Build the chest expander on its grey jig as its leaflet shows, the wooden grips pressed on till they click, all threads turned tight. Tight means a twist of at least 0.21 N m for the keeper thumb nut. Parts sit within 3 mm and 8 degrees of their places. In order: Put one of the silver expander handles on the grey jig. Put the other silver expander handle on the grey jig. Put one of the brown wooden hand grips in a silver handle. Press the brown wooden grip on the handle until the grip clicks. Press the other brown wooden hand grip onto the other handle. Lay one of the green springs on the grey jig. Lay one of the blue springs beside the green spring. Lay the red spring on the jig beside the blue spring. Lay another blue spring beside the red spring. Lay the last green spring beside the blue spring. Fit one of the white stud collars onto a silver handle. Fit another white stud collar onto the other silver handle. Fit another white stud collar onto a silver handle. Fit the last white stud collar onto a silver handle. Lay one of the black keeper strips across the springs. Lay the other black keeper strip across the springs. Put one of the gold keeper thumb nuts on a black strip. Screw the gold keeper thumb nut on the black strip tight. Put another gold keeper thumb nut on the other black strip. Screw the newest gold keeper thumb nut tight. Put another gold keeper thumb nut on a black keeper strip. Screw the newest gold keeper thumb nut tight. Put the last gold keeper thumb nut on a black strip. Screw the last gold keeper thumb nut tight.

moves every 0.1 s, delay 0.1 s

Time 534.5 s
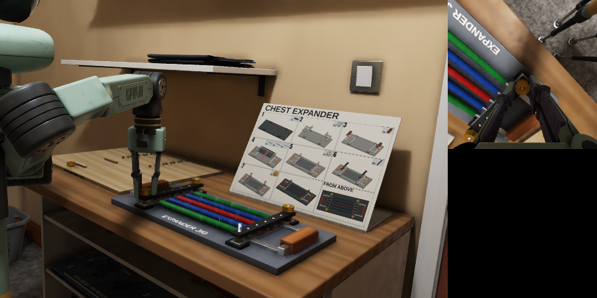C510 R457570493500600499401499487026e430522408

R500500500500444500500e509514499
R500500500500445500500e501503499
R500500500500444500500e500500500
R500500500500444500500e501501501
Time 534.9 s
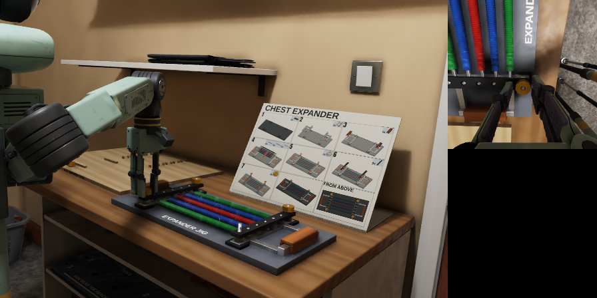C510 R457570493500600499443499418036e435527408

R500500500500444500500e500500501
R499500500500444500500e499500500
R499500500500444500500e501502501
R500500500500443501500e502504500
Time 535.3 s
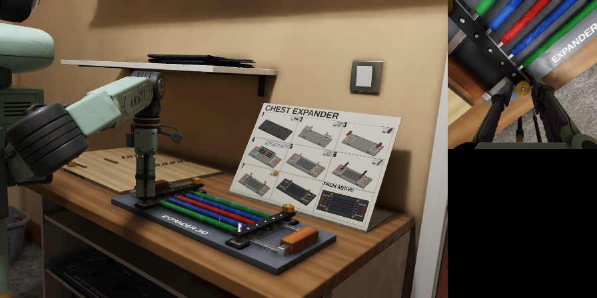C510 R457570493501600499523499403036e435528408

R500500500500443501500e500501500
R499500500500444500500e497496500
R499500499500445500500e496496499
R500500499500444500500e500502500
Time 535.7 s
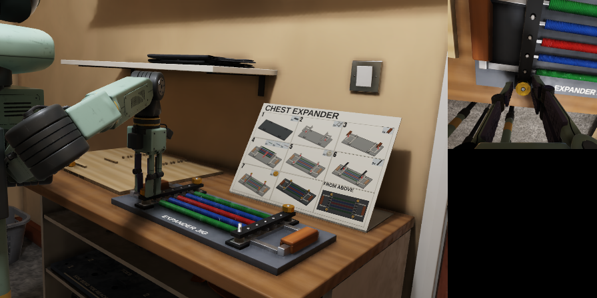C510 R457570493500600500588499452036e434528408

R501500500500444500500e502504500
R500500500500444500500e500501500
R500500500499445500500e501500500
R500500500499444500500e499497500
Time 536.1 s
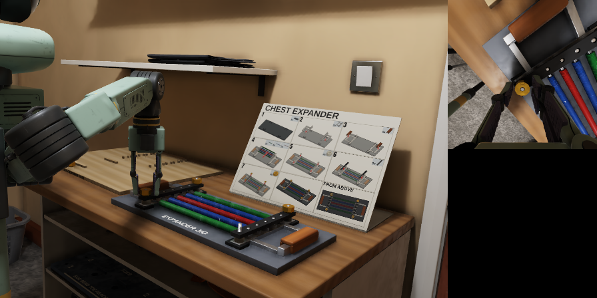C510 R457570493501600500594499534036e434529407

R500500500500443500500e499499500
R500500499500444501500e500502499
R501500499500445501500e500501500
R501500500500445500500e500499501
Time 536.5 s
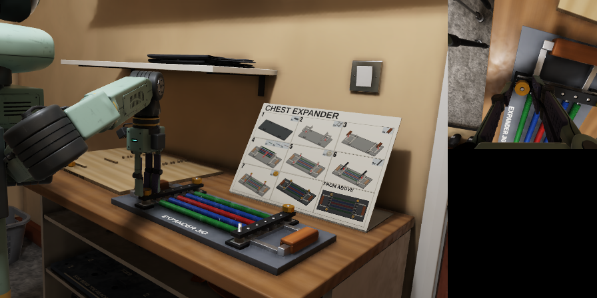C510 R457569493500600500538500593036e434529407

R500500500500444500500e498497500
R500500500500444500500e502502501
R501500500499444500500e504503501
R501500500500445500500e509511502
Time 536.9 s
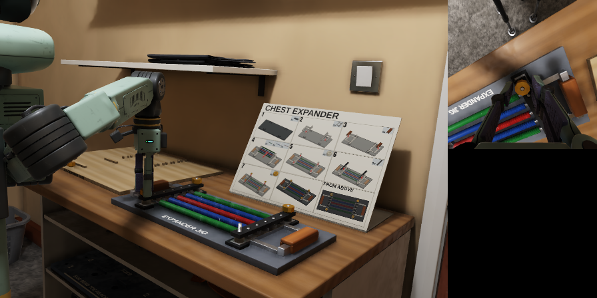C510 R457570492500600500456500590036e434529407

R500500500500452500480
R500500501500490500500
R500500500500533500500e486478500
R499500500500552500500
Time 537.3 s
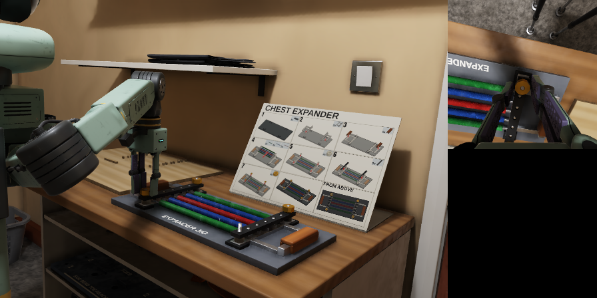C510 R457570493500600500416500554032e438533408

R499500499500555500500
R499500500500557500500e485479501
R498500500500557500500e494493500
R498500500500555500500e499499500
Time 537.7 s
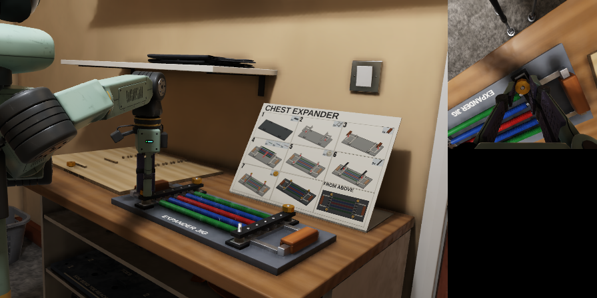C510 R457570492500600500481500598025e430521407

R498500501500556500500e503503500
R498500501501556500500e500501500
R498500501501557500500e498498500
R498500502501556500500e500500500
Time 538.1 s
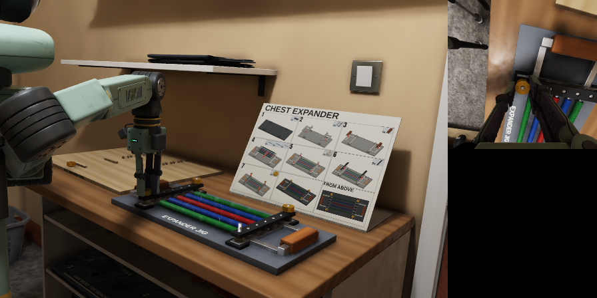C510 R457570492501600499560500580025e429521407

R499500502501556500500e503504500
R499500502501556499500e503504500
R499500502501557499500e500500501
R499500503501556499500e501501500
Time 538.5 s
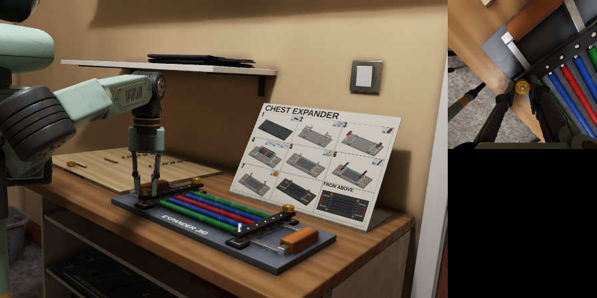C510 R457570492500600499600500509025e430522408

R500500503501556499500e502501501
R500500503501556499500e502501500
R501500502501555499500e500500500
R501500502501555499500e498497501
